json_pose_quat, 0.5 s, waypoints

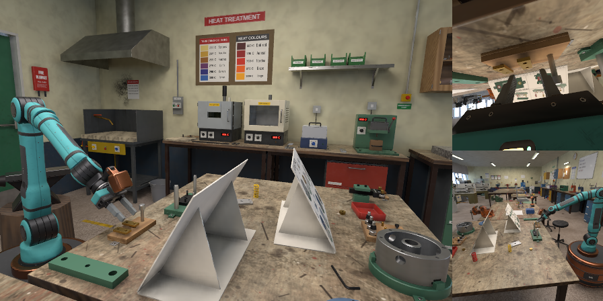R 654 -366 63, 74 -27 -61, 34 94 0, 48. Base. Camera 996 -1228 445, 0 99 -17, 100 0 2
{"arm": {"position": [0.654, -0.366, 0.063], "rotation": [0.433, 0.156, 0.885, -0.078], "gripper": 0.048}, "base": [0.000, 0.000, 0.000]}

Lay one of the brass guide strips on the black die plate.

{"arm": {"position": [0.663, -0.369, 0.043]}}
